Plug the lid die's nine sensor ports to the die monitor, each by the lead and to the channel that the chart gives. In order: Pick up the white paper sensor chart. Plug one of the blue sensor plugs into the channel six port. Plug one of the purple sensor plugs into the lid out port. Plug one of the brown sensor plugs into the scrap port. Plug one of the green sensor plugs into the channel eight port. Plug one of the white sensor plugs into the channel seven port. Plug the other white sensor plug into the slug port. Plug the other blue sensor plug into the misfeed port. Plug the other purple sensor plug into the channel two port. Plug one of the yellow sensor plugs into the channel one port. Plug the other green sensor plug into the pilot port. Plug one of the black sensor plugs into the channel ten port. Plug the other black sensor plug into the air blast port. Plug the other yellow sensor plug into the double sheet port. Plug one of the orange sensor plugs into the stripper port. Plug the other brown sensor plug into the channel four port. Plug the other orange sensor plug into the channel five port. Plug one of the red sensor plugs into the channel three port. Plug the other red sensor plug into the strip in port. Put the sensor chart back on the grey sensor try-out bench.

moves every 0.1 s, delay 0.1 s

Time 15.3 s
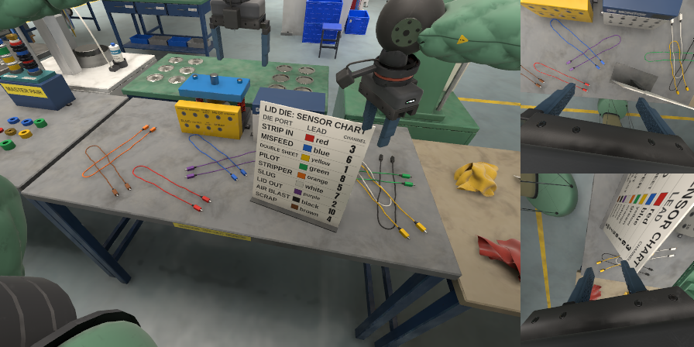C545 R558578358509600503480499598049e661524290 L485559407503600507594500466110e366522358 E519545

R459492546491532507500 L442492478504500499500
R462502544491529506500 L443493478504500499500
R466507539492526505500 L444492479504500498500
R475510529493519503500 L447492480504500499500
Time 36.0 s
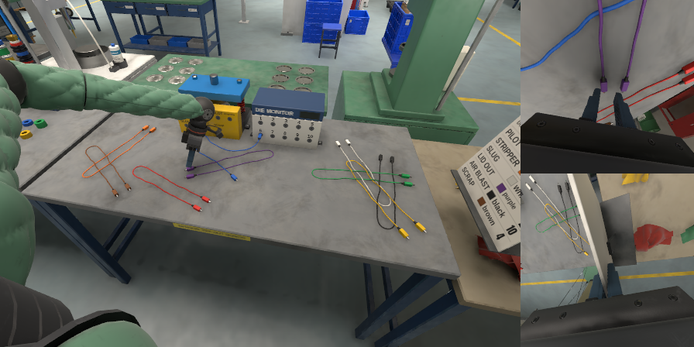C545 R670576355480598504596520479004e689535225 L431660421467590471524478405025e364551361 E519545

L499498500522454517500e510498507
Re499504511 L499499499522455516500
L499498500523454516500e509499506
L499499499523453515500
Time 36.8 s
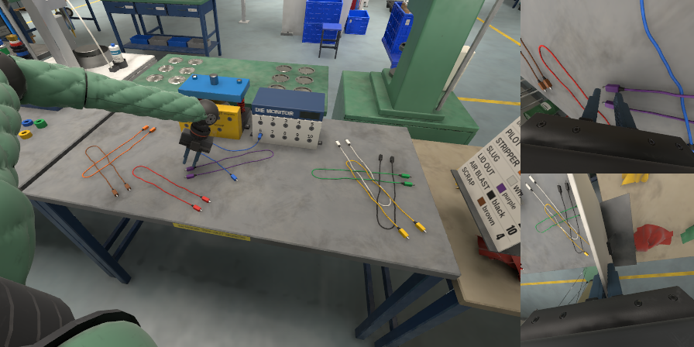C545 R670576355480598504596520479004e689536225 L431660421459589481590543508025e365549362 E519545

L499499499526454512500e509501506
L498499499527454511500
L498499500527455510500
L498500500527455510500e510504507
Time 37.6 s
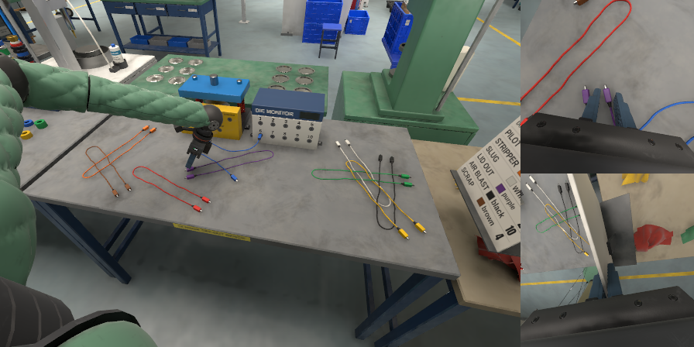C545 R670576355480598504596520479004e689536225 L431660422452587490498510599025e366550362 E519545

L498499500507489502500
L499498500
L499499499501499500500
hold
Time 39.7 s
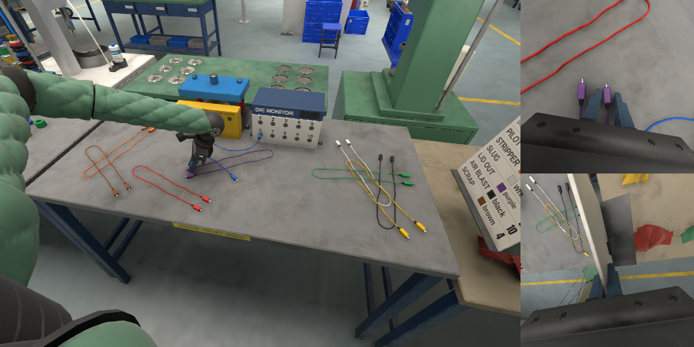C545 R670575355480598504596520479004e689536225 L431666422450586492484500599022e366555363 E519545

hold
L499499499500500500497
hold
L498499499500500500497
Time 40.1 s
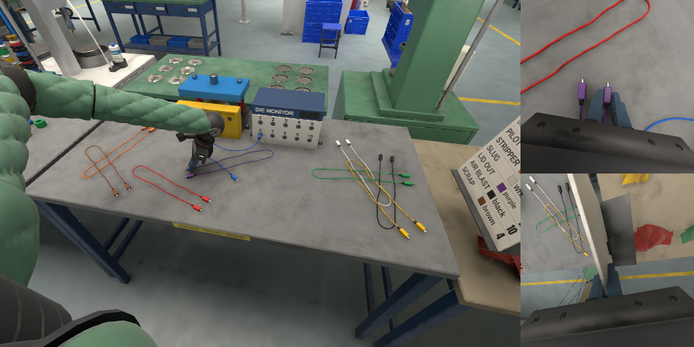C545 R670575355480598504596520479004e689536225 L431666422450586492484500599016e366555363 E519545

hold
L499499499500500499497
hold
hold
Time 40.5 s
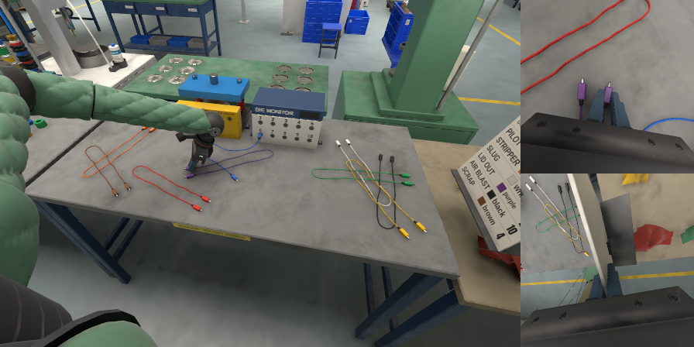C545 R670575355480598504596520479004e689536225 L431666422451587492484501599013e366555363 E519545

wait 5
L499494502500505499494
L498488505500511497494
L498479512500520495494
L497473518499529494500e492489494
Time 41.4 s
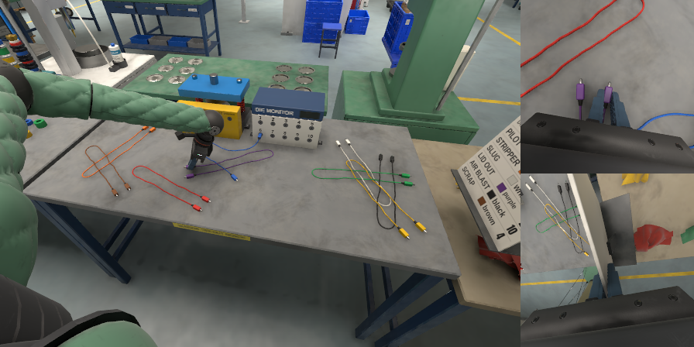C545 R670575355480598504596520479004e689536225 L431664423452587495491501600013e364554361 E519545

L496469525499537495500e491486493
L496471531500543496500e489487491
L496479535500546497500e489492491
L496486539501547498500e490496492
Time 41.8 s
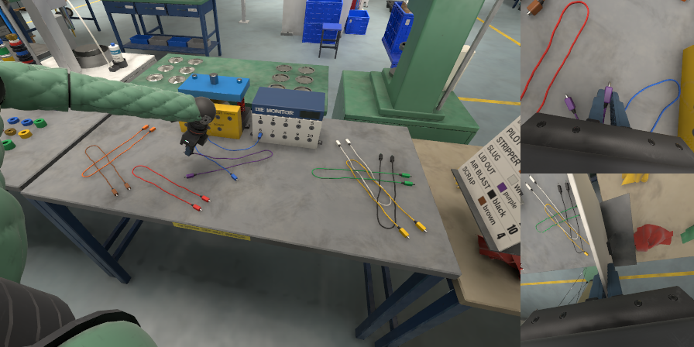C545 R670575355480598504596520479004e689536226 L430652433461591516540501592012e358548356 E519545

L495495541501546498500e494499495
L495500542502546499500e498502498
Re498501511 L494503543504546499500e498505499
L495503541505545500500e501505501
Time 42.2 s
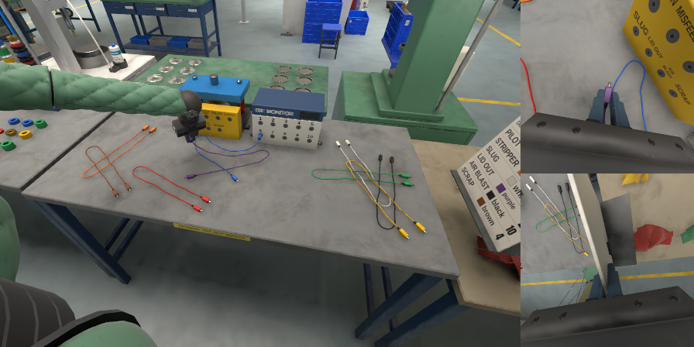C545 R670575355480598504596520479004e689536226 L429650450481591537588500547012e353547352 E519544

Re499496508 L496507538506541500500e505506505
L498512534507535501500e510509509
L499510526507524501500
L500510518505515501500
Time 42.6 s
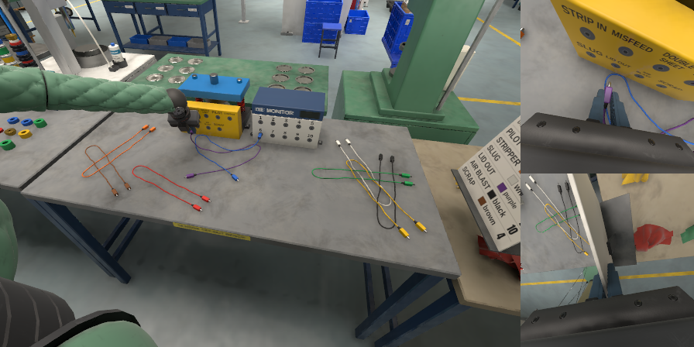C545 R670575355480598504596520479004e689536226 L428653466505588547600499492012e351549351 E519544

L500504508502506500500
hold
hold
hold
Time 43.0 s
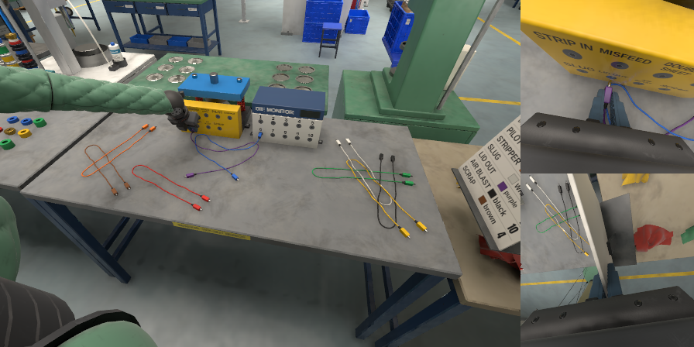C545 R670574355480598504596520479004e689536225 L428655471511586550598500478012e353549352 E519545

hold
hold
Re499496510 L501500502e513498511
L501500505
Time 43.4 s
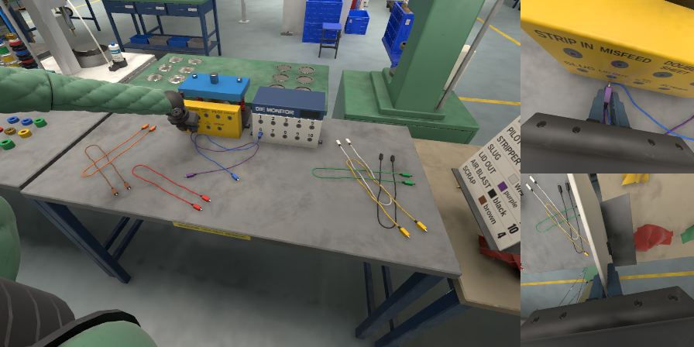C545 R670574355480598504596520479004e689536226 L428655471511586550598500479012e353549352 E519545

L502499507
L501499508
L502497509
L501498511
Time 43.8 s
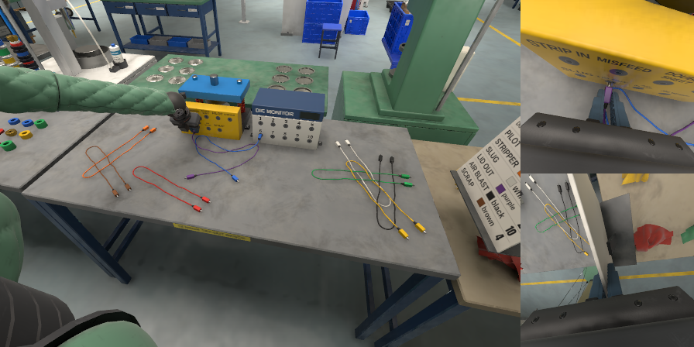C545 R670576355480598504596520479004e689537226 L429657473511586550598500479012e355550354 E519545

L501499509
hold
hold
hold
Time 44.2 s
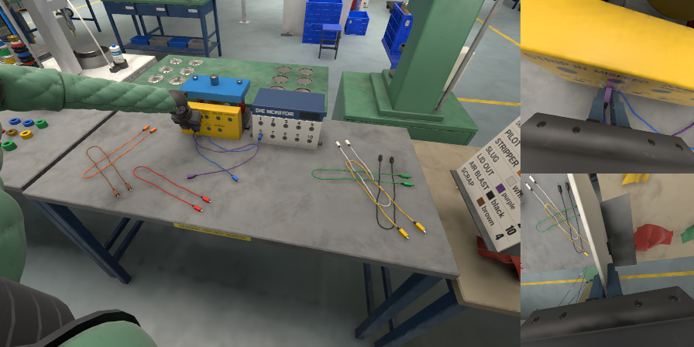C545 R670576355480598504596520479004e689537227 L429657476510587549598500479012e357551357 E519545

L499499500
L499499497
L499499497
L499499497
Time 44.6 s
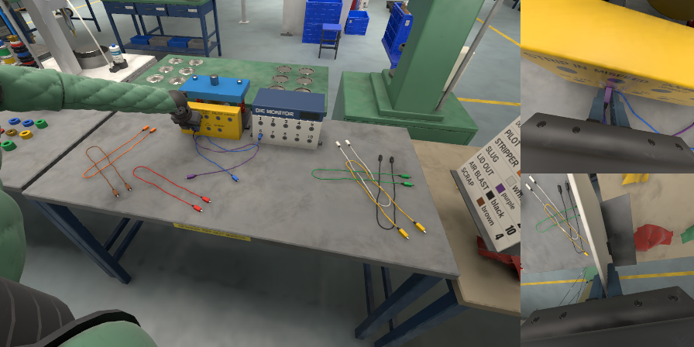C545 R670576355480598504596520479004e689537226 L429657475510586550598500479012e357551356 E519545

hold
hold
L499499497500500500513
hold
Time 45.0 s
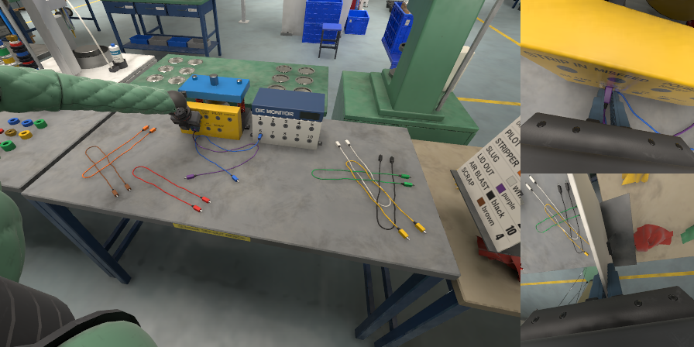C545 R670576355480598504596520479004e689537225 L429657475511586550598500479012e356551355 E519545

hold
hold
L499497498
L498493495499502500500
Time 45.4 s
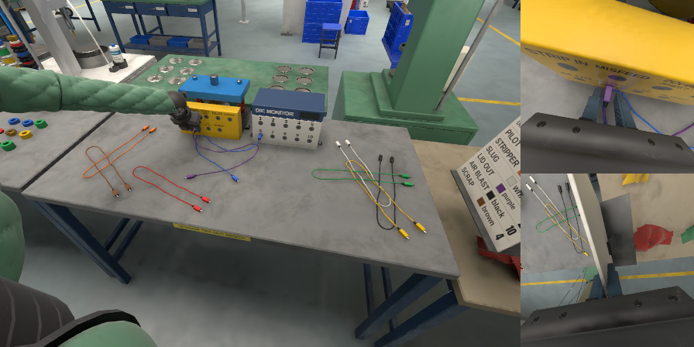C545 R670576355480598504596520479004e689537225 L429657475511586550598500479025e356551355 E519545

L495487489498504501500
L489480478497509504500e486502488
L483475467495516506500
L474477456493524508500
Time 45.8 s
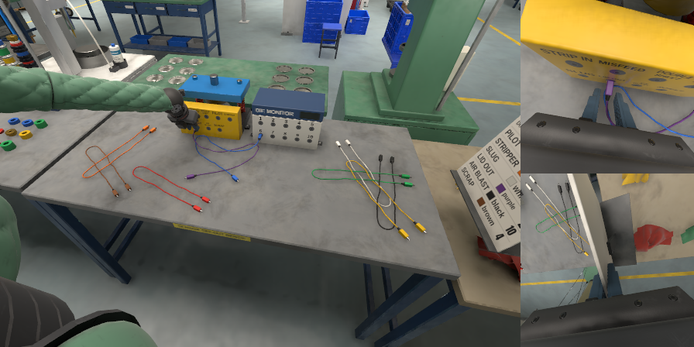C545 R670576355480598504596520479004e689536225 L427653470512587548596502473025e351550351 E519545

L472480452492530508500
L469486450491534508500
L468489451490536507500e479500474
L467494452491537506500e482501476
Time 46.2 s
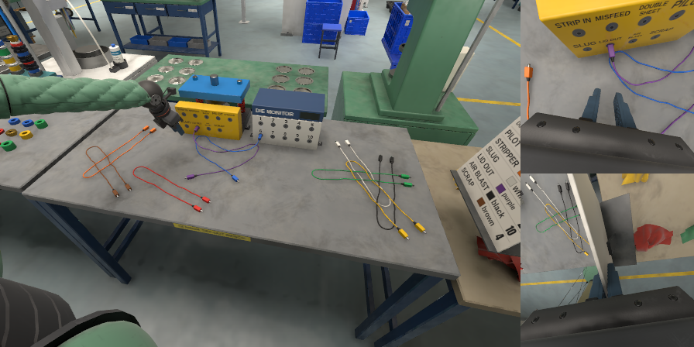C545 R670576355480598504596520479004e689537226 L416645453517593533578508438025e337550336 E519545

L467495451491538504500e482503475
L466497451492538501500e483506474
L466497452493537499500
L464500451493538497500
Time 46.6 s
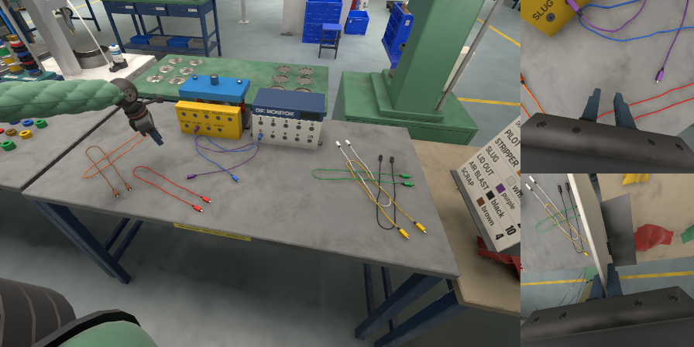C545 R670576355480598504596520479004e689537226 L403643433523597511536503407025e327551323 E519545

L465503452494538496500
L465506453495538493500
L466509453495538491500
L467514455495536490500
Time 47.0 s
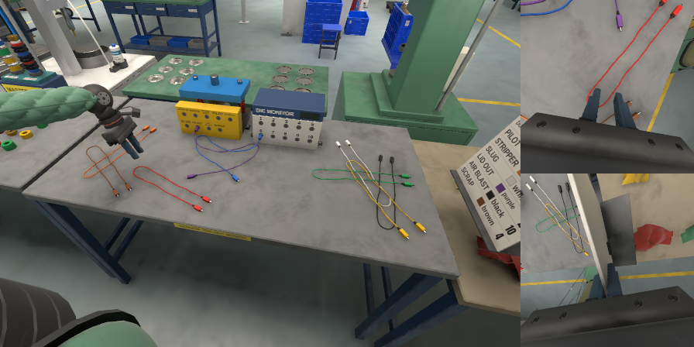C545 R671576355480598504596520479004e690537227 L389645415529595490482495402025e320555310 E519545

L467519456496534489500
L470524460497529489500
L477526467498523490500
L484523477498515493500
